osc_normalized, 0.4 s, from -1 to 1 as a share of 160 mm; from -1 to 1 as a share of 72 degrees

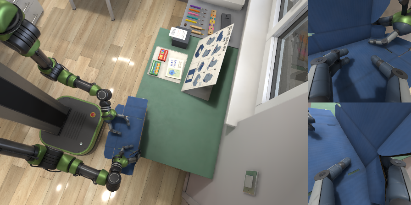R 650 -60 786, 47 74 -47, 87 -33 35, 43, tips 0 -29 145, 12 32 147, -12 31 146. L 543 39 795, 87 -37 -32, -42 -91 -9, 51, tips 0 36 145, 12 -34 146, -12 -31 145. Base. Camera 738 -102 1995, -5 28 -96, 95 29 3

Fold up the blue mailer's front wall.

[0.000, 0.000, 0.000, 0.000, 0.000, 0.000, 0.00, 0.000, -0.016, 0.000, 0.000, 0.000, 0.000, 0.000, 0.006, 0.000, -0.497, -0.161, -0.054, -0.013, 0.035, 0.009, 0.54, 0.000, -0.070, 0.006, 0.000, 0.078, 0.006, 0.000, 0.069, 0.007, 0.000, 0.000, 0.000]
